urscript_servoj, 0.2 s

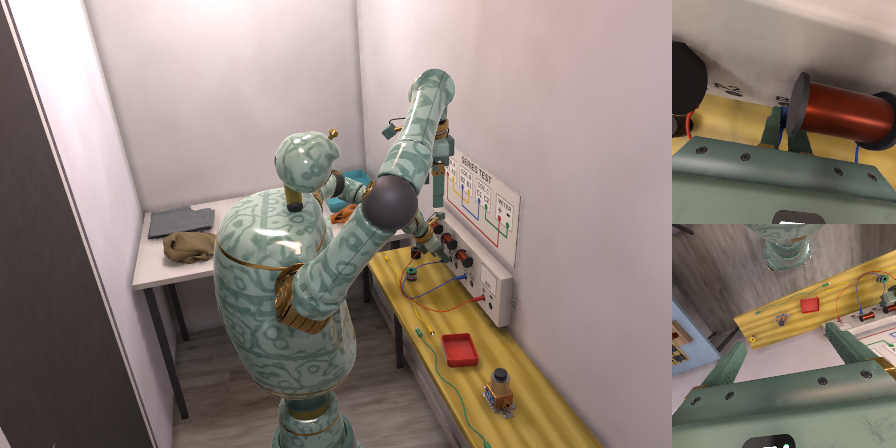R joints 150 23 -99 83 -92 140 -168, 328 -101 588, 0 0 -100, 0 100 0, 110. L joints 54 71 -76 103 55 -56 -106, 502 419 85, 57 9 -81, 15 -99 -1, 12. Torso joints 432. Base. Camera 80 -1139 1072, 3 89 -46, 99 -8 -8
servoj([2.6233, 0.3945, -1.7224, 1.4552, -1.6103, 2.4466, -2.9387]) # right
rq_move(0) # right
servoj([0.9463, 1.2325, -1.3213, 1.7976, 0.9583, -0.9803, -1.8478]) # left
rq_move(228) # left
set_torso([0.432])
set_base([0.000, 0.000, 0.0000])

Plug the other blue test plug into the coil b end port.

servoj([2.6195, 0.3895, -1.7278, 1.4456, -1.6130, 2.4467, -2.9466]) # right
servoj([0.9495, 1.2093, -1.3137, 1.7580, 0.9296, -0.9548, -1.8568]) # left
rq_move(255) # left
